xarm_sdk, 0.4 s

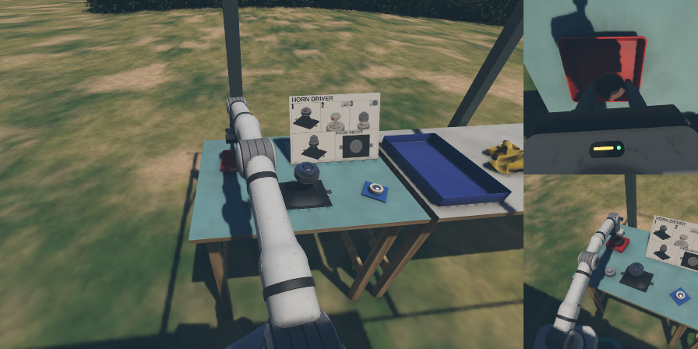R 794 -218 66, 4 -2 -100, -38 -92 1, 49. Camera -2 109 668, 67 -37 -65, -48 -88 0
arm.set_servo_cartesian([793.6, -218.2, 65.5, 179.7, -2.6, -22.5])
arm.set_gripper_position(380)

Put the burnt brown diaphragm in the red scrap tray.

arm.set_servo_cartesian([798.0, -212.0, 25.3, 179.6, -2.6, -22.5])
arm.set_gripper_position(351)
